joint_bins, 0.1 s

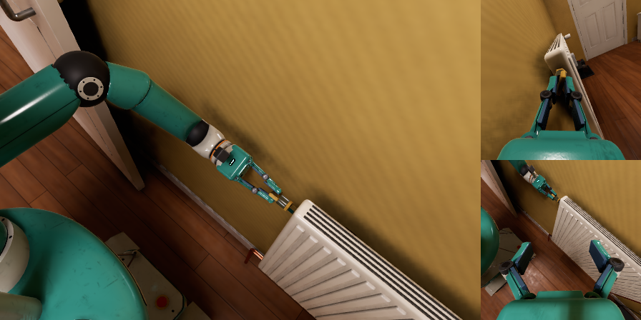R joints 78 -12 115 44 84 37, 270 -432 997, 67 44 -60, 67 -71 22, 96. L joints -10 77 78 91 67 -1, 540 -185 775, 0 -100 0, -88 0 -47, 13. Torso joints 416. Camera 259 -270 1429, 40 26 -88, 65 -76 7

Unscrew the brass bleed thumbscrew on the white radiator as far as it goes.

128 128 128 128 128 128 255 128 128 128 128 128 142 0 128
